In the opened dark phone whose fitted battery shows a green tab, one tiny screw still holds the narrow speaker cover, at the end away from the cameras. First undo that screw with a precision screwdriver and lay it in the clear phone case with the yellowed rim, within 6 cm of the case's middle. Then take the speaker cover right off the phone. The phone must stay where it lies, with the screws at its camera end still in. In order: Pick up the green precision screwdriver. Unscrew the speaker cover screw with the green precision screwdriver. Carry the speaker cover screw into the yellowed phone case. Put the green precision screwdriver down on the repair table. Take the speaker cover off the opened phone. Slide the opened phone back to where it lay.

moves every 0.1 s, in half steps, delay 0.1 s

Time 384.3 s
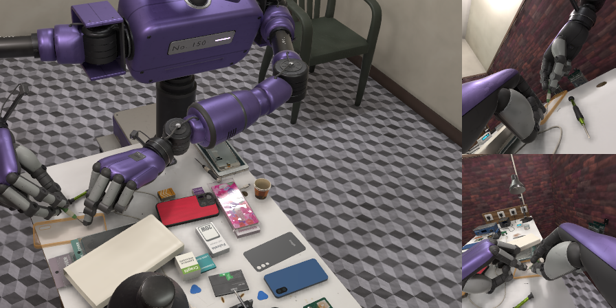C540 R409765506574566490498486401000t526570718i541591718m511596719r482576598l461573589e283741648 L430775504458571443541571557000t537424641i531419717m511424630r483430616l462432605e567739642

hold
hold
L499502502
L499504502
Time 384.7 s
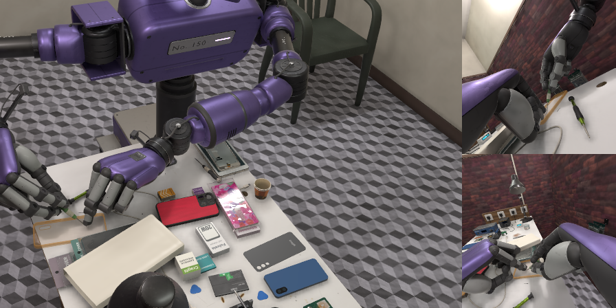C540 R409765506574566490498486401000t526570718i541591719m511597719r482576598l461573589e283741648 L430775504458571443541571557000t537424641i531419717m511424630r483430616l462432605e567739642

L498506503
L498504503
L498502503
L500502503
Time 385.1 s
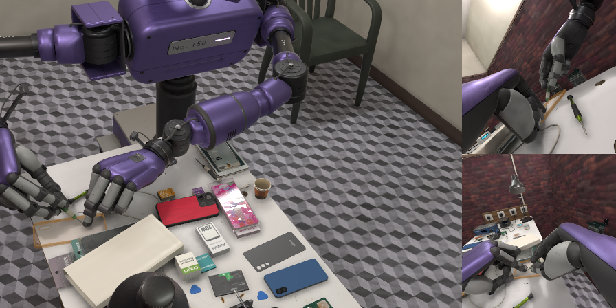C540 R409765507574566490498486401000t526570718i541591719m511597719r482576598l461573589e283741648 L430777504458571443542571557000t537424641i531419717m511424630r483430616l462432605e567741642

L500500503i499497501e493506500
Li499496501e493504500
hold
hold
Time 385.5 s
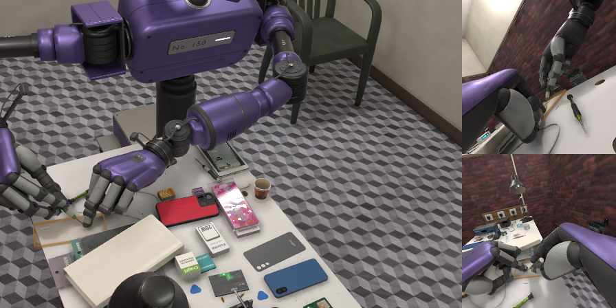C540 R409765506574566490498486401000t526570718i541591719m511597719r482576598l461573589e283741648 L430777504458571443541571557000t537423641i530417718m511424630r483430616l462432605e567741642

hold
Li499495502
Li499496502
Li500498501
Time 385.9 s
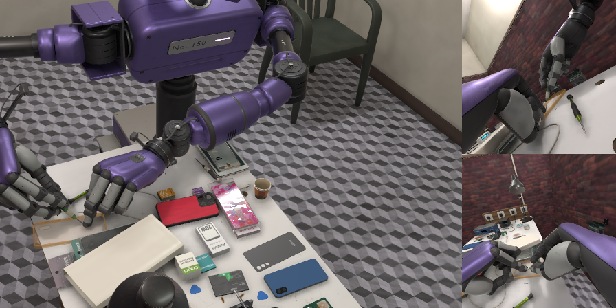C540 R409765506574566490498486401000t526570718i541591719m511597719r482576598l461573589e283741648 L430777504458571443541571557000t537423641i530418717m511424630r483430616l462432605e567740642

hold
hold
hold
hold
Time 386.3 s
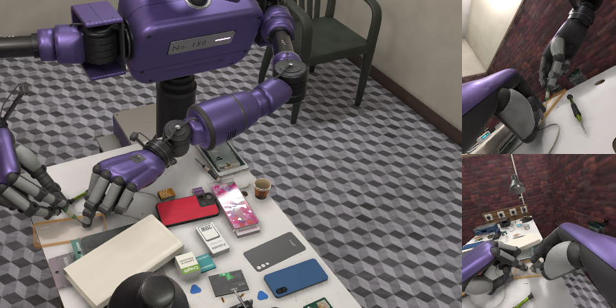C540 R409765507574566490498486401000t526570718i541591719m511596719r482576598l461573589e283741648 L430777504458571443541571558000t537423641i530416718m511424630r483430616l462432605e567740642

L499500502i500501500
L499502502
L498504503i499500500
L498504503
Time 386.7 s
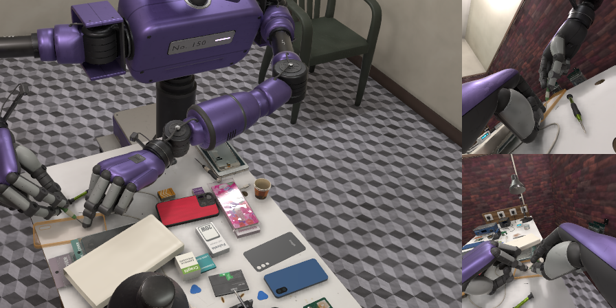C540 R409765507574566490498486401000t526570718i541591719m511596719r482576598l461573589e283741648 L430777503459571443542570558000t537423641i530417718m511424630r483430616l462432605e567741642

hold
hold
hold
R499498502
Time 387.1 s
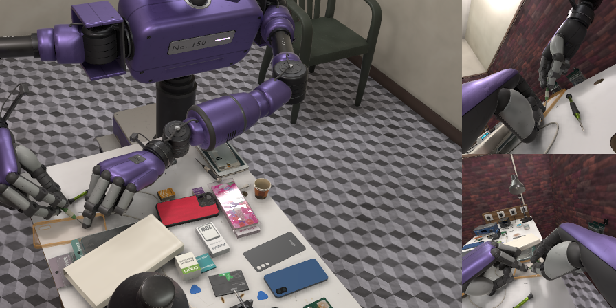C540 R409765507574566490498486401000t526570718i541591719m511596719r482576598l461573589e283741648 L430778504458571443541571557000t537423641i530416718m511424630r483430616l462432605e567741642

R496496502
R493496502 Li500501500
R492494501
R489492502
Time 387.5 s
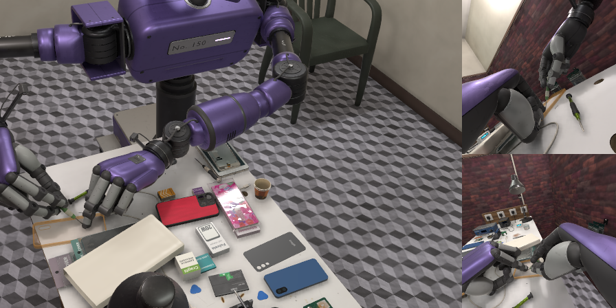C540 R408764507574566490498486401000t526570718i541591719m511597719r482576598l461573589e283741648 L430778504458571443541571557000t537423641i530415718m511424630r483430616l462432605e567741642

R489492502t501508498i499498499m499494498
R488490503 Li500503499
R486486502
R485484504
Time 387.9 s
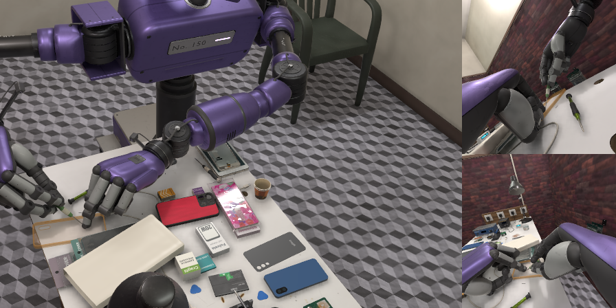C540 R406763507574566490498486401000t526570718i541592719m511596719r482576598l461573589e282742649 L430778504458571443541571557000t537423641i530415718m511424630r483430616l462432605e567741642

R486488502
R492492501
Rt500507497
hold
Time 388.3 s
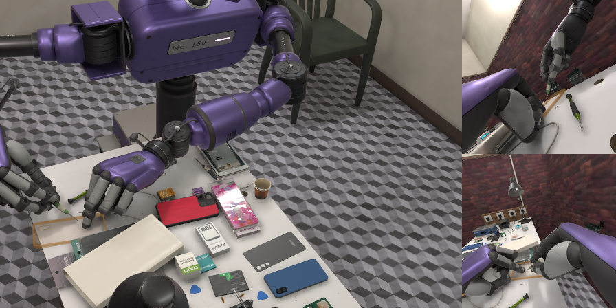C540 R404761507574566490498486401000t527570718i541592719m511596719r482576598l461573589e282742650 L430778504458571443541571557000t537423641i530416718m511424630r483430616l462432605e567741642

hold
L499498502i500503499
L500496503
L500492503
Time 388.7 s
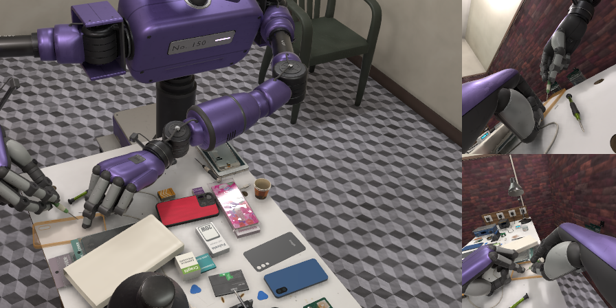C540 R404761507574566490498486401000t527570717i541592718m511596719r482576598l461573589e282742650 L430778504458571443541571557000t537423641i530416718m511424630r483430616l462432605e567741642

L500486503
L501480506
L506474512i500499500
L513468520i500498501
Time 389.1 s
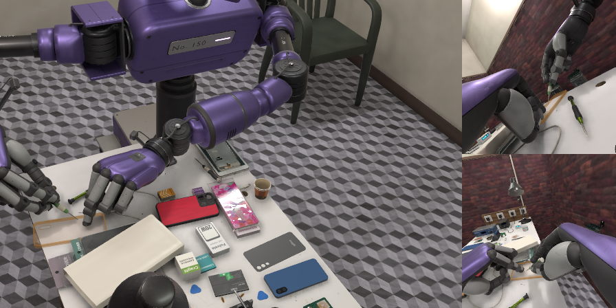C540 R404761507574566490498486401000t527570717i541592718m511596719r482576598l461573589e282742650 L430775504458571443541571557000t537423641i530418717m511424630r483430616l462432605e568739642

L520464527
L517468530e531474506
L515476526e526478505
L508490516e512484504
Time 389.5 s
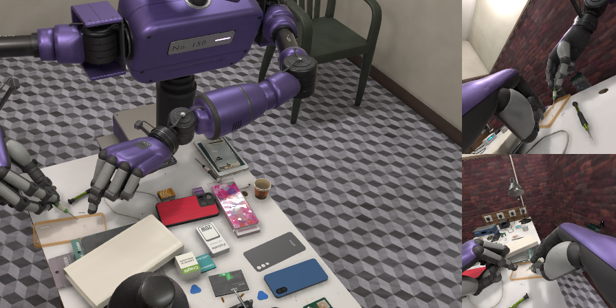C540 R404761507574566490499486401000t527570717i541592718m511596719r482576598l461573589e282742650 L434768509459570442541571557000t537423641i530416718m511424630r483430616l462432605e575735643

Re506502475 L504500505501502498500e500494500
hold
hold
Rt500509498i499497499m500494497 L516486515
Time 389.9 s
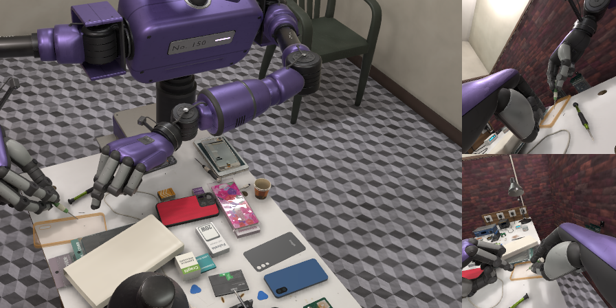C540 R404761507574566490498486401000t527570717i541592718m511596719r482576598l461573589e282742650 L435767511458571443541571557000t537423641i530416718m511424630r483430616l462432605e577732644

Rt499507498i499498499m500495497 L536474529
R500496503 L559462539
R500496503t500508497i499497498m500494497 L570460547e582464524
R500486510t500507498i500497499m500494498 L575456551e584450531
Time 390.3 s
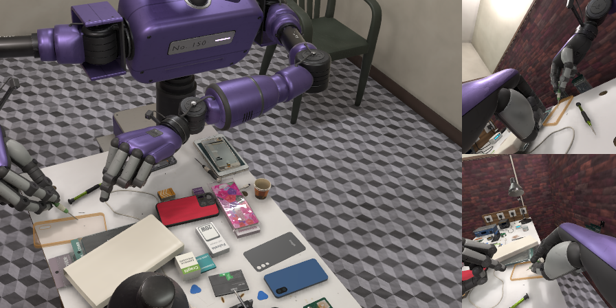C540 R404761507574566490498487401000t526570718i541592718m511596719r482576598l461573589e282743650 L444761517459570441541572557000t537423641i530416718m511424630r483430616l462432605e592728647

R503470520 L576456552
R508456529 L577462550505502496500
R517452538499496502500t499508498i499498499 L580470550506500495500e572440541
R528462543497488500500t499509497i499497499m500494497 L584476548508500496500e573440547
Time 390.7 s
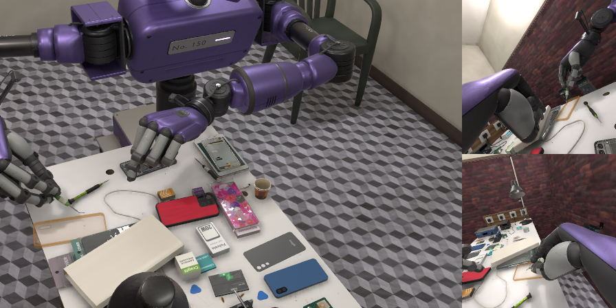C540 R405754511574566489498486401000t526570718i541591718m511596719r482576598l461573589e282742652 L462752528459569441540572557000t537423641i530416718m511424630r483430616l462432605e611720655

R535474546496482499500t500511496m500493496 L585480546508498496500e569444549
R543492547497478498500 L587484545508498496500e566446552
R544498545497476498500i499496498 L585482546506498495500e567446557
R545500543497476498500 L587482547506498495500e560442560
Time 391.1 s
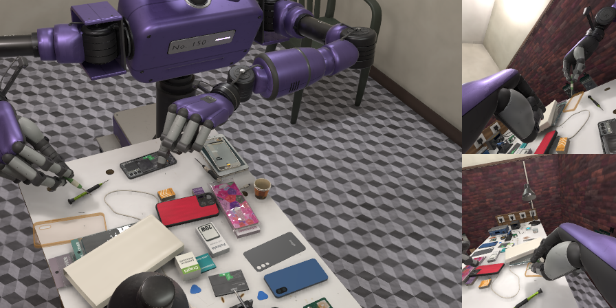C540 R413750521575566497511483402000t527570717i541591718m511596719r482576598l461573589e282744652 L481747538461571441539571559000t537423641i530416718m511424630r483430616l462432605e628712667

R545498543496474499500e510506460 L587482547508496496500e558444563
R544496545494476498500e511508461 L586478549508496496500
R542502544497476498500 L587486547509498494500
R543502542497476498500 L587480545508498493500
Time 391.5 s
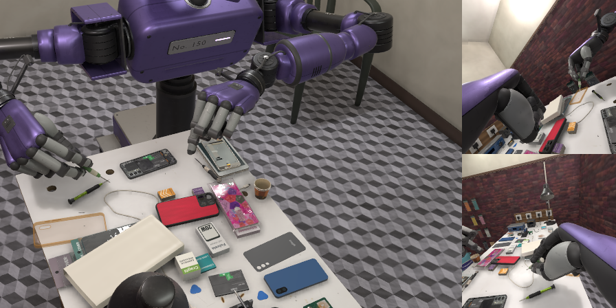C540 R422750530575566506526479406000t527570717i541591718m511596719r482576598l461573589e282745650 L498743547463572441537569562000t537423640i530416718m511424630r483430616l462432605e639707678

R545496543495476496500 L585474546508498493500
R544496545495476496500 L586480549509496494500e537438577
R543502542497478498500e514498451 L588482546508496496500e536442582
R545500543496478499500e517502448 L587480547506496495500e532444584
